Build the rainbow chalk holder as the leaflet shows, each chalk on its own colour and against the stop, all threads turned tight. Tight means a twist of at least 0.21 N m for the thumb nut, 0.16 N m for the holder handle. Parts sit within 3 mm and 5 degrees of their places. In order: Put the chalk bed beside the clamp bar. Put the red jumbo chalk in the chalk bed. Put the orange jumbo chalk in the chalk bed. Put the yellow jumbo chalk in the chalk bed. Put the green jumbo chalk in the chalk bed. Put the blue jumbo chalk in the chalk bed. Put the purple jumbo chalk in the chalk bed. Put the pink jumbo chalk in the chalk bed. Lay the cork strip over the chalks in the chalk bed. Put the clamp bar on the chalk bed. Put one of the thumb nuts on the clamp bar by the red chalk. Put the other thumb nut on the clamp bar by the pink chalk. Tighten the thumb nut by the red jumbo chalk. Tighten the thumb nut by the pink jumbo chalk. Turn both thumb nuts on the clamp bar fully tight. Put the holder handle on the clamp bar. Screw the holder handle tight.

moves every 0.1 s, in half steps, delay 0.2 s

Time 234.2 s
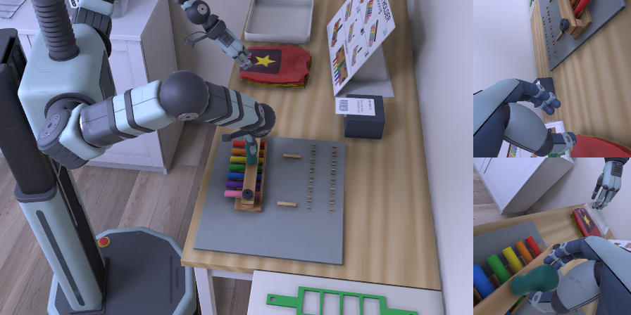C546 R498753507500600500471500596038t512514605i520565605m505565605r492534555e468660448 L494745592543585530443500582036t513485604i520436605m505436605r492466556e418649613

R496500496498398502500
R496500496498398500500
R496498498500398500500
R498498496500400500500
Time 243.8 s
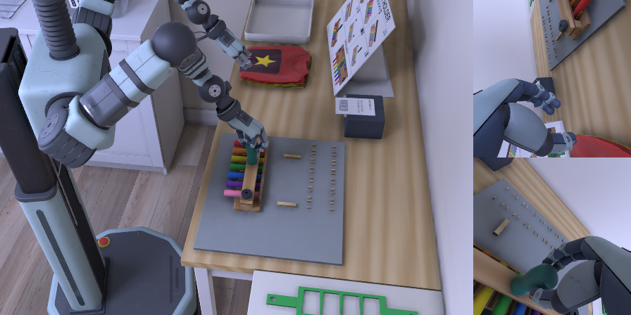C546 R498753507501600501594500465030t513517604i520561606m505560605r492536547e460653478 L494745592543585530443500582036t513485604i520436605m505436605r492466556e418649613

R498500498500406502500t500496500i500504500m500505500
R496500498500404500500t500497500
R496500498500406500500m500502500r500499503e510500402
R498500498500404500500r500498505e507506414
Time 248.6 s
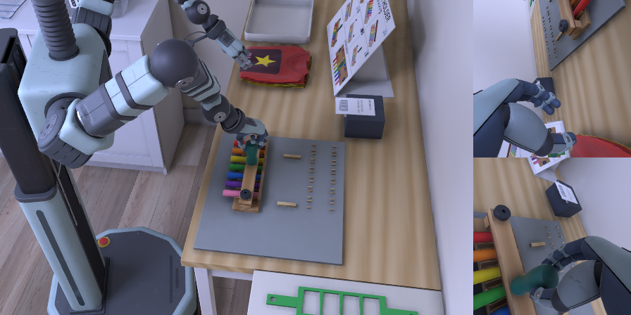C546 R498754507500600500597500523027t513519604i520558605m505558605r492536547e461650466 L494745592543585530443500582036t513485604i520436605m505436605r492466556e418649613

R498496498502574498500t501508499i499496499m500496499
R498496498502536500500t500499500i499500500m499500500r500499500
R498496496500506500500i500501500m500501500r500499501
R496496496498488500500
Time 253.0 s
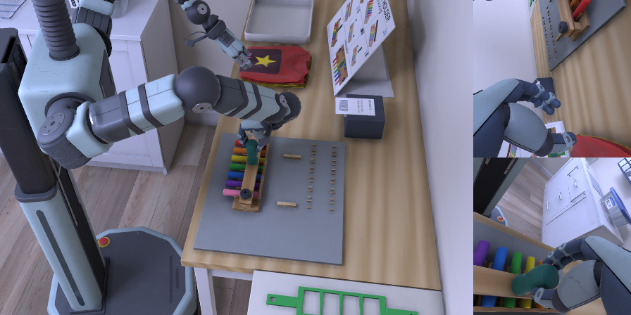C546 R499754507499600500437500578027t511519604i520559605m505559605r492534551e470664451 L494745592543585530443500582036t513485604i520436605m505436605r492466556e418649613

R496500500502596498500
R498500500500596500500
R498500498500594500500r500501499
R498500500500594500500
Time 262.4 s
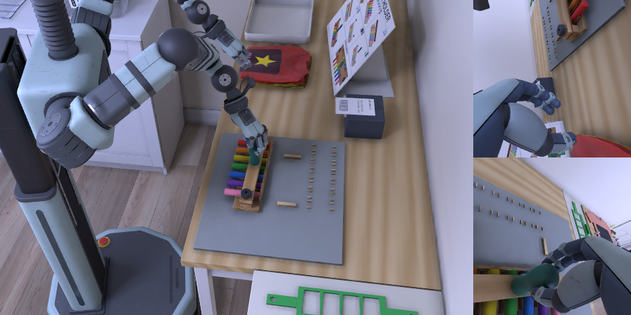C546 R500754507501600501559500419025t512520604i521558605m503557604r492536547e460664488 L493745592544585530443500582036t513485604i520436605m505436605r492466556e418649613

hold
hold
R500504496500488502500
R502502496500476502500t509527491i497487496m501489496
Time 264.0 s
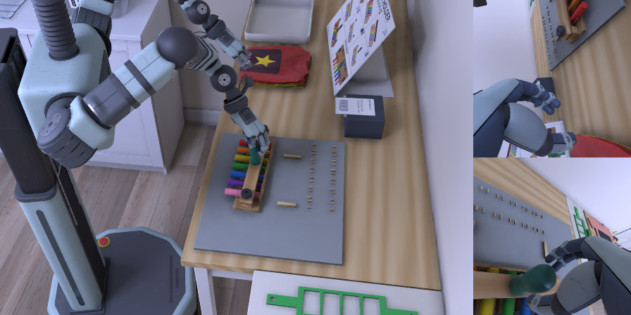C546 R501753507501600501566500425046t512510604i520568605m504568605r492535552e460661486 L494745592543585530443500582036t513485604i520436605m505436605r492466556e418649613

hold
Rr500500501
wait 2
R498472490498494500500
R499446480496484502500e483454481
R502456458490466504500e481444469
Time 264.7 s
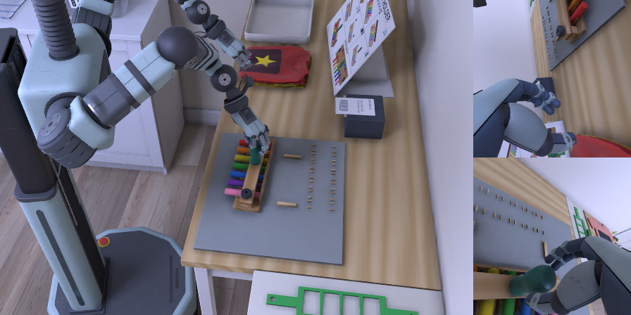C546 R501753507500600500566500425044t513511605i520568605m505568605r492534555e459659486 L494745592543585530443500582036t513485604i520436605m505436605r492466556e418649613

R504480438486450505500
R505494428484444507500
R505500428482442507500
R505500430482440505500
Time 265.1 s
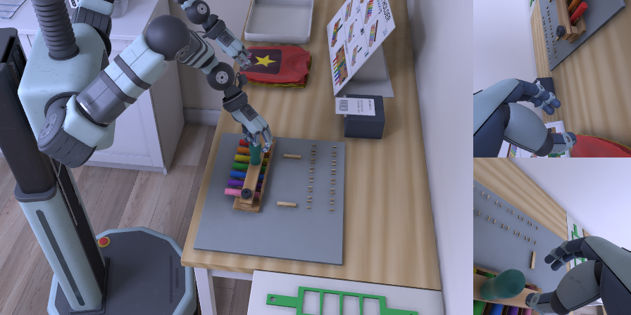C546 R501745497499600492585497447044t513511605i520568605m505568605r492534555e457648475 L493745592544585530443500582036t513485604i520436605m505436605r492466556e418649613

R503498430484440505500
R503498428484442503500
R503500428484442501500
R503500428484440499500
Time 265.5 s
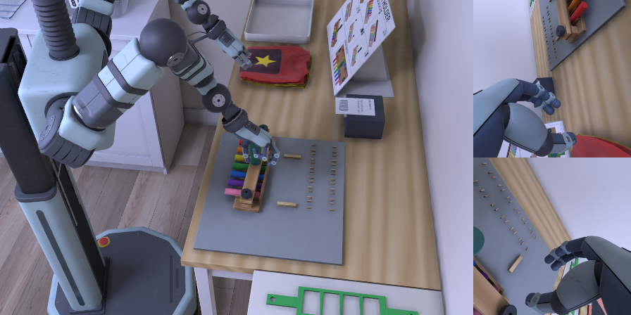C546 R503745481502598479599496490044t513511605i520568605m505568605r492534555e456643460 L494745592543585530443500582036t513485604i520436605m505436605r492466556e418649613

R501500428484440497500e488502378
R501500428484442495500e479514365
R501500428484442493500
R501500428484442493500e453524370
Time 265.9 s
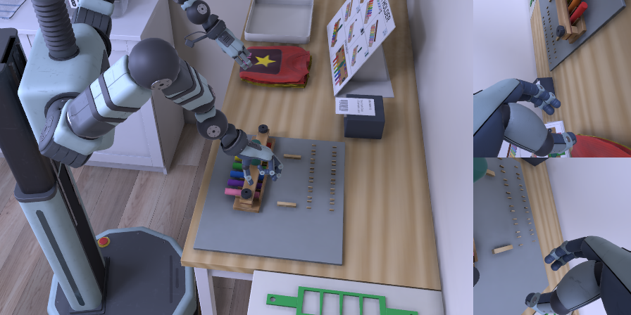C546 R504745466515595471594496534044t513511605i520568605m505568605r492534555e453643434 L494745592543585530443500582036t513485604i520436605m505436605r492466556e418649613

R501500426484440491500e442532380
R501498428484440489500e434544382
R501498430486440489500e432550398
R502500440488448490500
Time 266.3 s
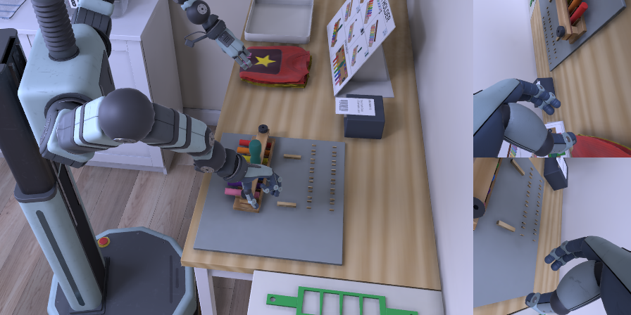C546 R505745450533590471571497571044t513511605i520568605m505568605r492534555e440650406 L494745592544585530443500582036t513485604i520436605m505436605r492466556e418649613

R502500456490462492500
R501498476494480496500
R500498492498492498500
hold
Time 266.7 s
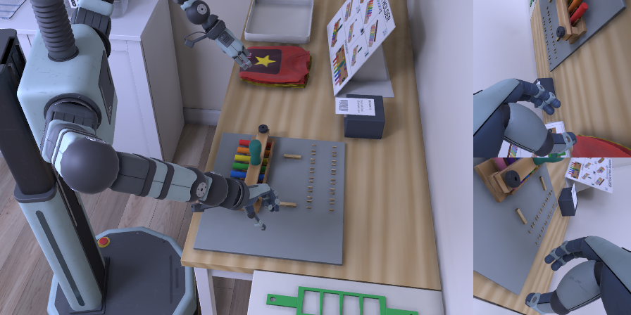C546 R506745438548585477544499590044t513511605i520568605m505568605r492534555e431655396 L494745591544585530443500582036t513485604i520436605m505436605r492466556e418649613

hold
hold
hold
hold
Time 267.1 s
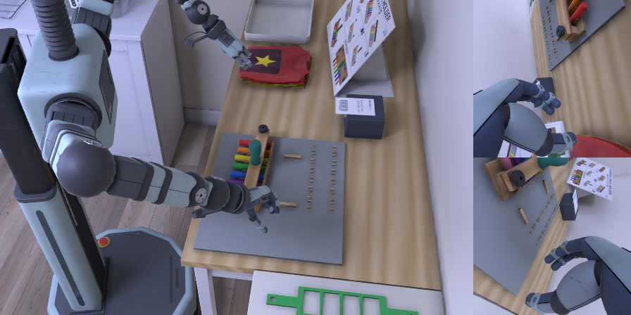C546 R507745438548585478542499591044t513511605i520568605m505568605r492534555e431656396 L494745592543585530443500582036t513485604i520436605m505436605r492466556e418649613

hold
hold
hold
hold
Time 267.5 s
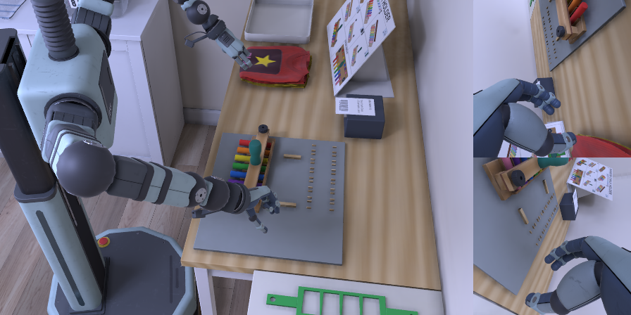C546 R507745438548585478542500591044t513511605i520568605m505568605r492534555e431656396 L494745592543585530443500582036t513485604i520436605m505436605r492466556e418649613

hold
hold
hold
hold
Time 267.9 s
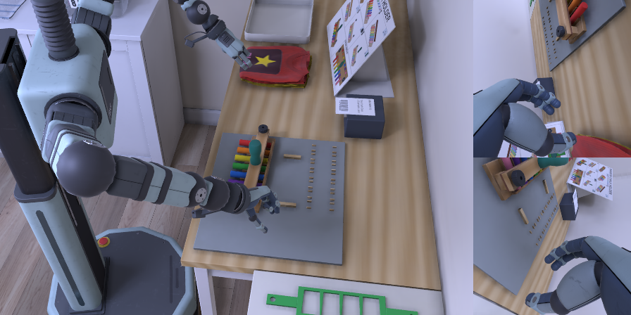C546 R507745438548585478542500591044t513511605i520568605m505568605r492534555e431656396 L494745592543585530443500582036t513485604i520436605m505436605r492466556e418649613

done
